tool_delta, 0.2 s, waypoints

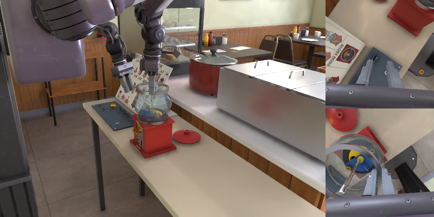R -36 343 982, -3 100 -3, -3 -3 -100, 8. L -156 433 1253, 30 94 -18, -50 0 -86, 27. Base. Camera 618, 1 39 92, 100 -1 0

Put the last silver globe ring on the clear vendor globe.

R500499504500500500492 L500500501501501500500 B500500500
